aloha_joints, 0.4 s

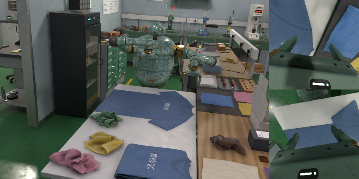R joints 120 21 -86 123 -105 109 -113, 347 -40 1023, 0 0 -100, 0 100 0, 110. L joints 86 62 -65 107 132 -128 89, 484 335 943, 0 0 -100, 0 100 0, 110. Torso joints 250. Base. Camera 2555 94 1599, -94 -10 -34, -12 99 5
[1.493, 1.089, -1.139, 1.875, 2.297, -2.231, 1.548, 1.00, 2.094, 0.372, -1.505, 2.138, -1.830, 1.898, -1.976, 1.00, 0.250, 0.000, 0.000, 0.000]

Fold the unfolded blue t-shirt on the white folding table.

[1.494, 1.089, -1.139, 1.876, 2.298, -2.231, 1.549, 1.00, 2.094, 0.373, -1.505, 2.139, -1.830, 1.898, -1.976, 1.00, 0.250, 0.007, 0.012, -0.019]
